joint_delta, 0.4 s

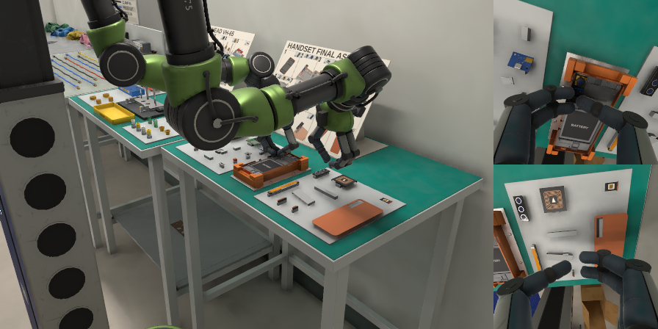R joints 8 0 100 41 -103 90, 459 -204 97, 0 0 -100, 0 -100 0, 10, tips 0 -14 129, 12 13 131, -12 13 131. L joints -18 6 82 37 -70 111, 495 20 31, 0 -1 -100, 18 -98 1, 1, tips 0 9 130, 12 -11 131, -12 -7 130. Torso joints 735. Base. Camera -229 -817 527, 54 73 -43, 80 -60 -2

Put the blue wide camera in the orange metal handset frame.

R500500500500500500499t500500500i500499500m500499500 L500500500500500500505t500503500i500497500m500497500 B500500500
